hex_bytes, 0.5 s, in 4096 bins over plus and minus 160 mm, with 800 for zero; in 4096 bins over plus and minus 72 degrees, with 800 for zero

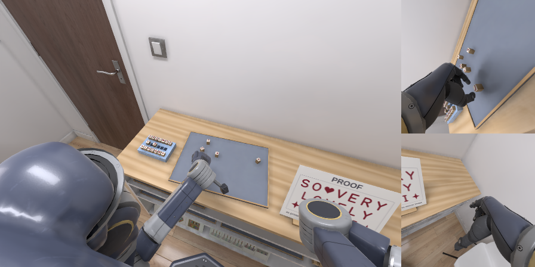R 537 444 -60, 0 100 0, 98 0 19, 72, tips 15 -12 123, 15 106 124, 6 44 75, -10 40 66, -22 39 60. L -18 645 386, -41 89 20, -45 0 -89, 12, tips 15 -27 124, 16 -67 125, 6 -43 74, -10 -40 66, -21 -39 59. Base. Head 32 47. Camera 700, 0 73 68, 100 0 0

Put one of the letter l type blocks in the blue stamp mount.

80080080080080080040E80080080080080080080080080080080080080080080089080A8EE80580080DDB180180C8007F57EF801800800800800800800800800800800800800800800
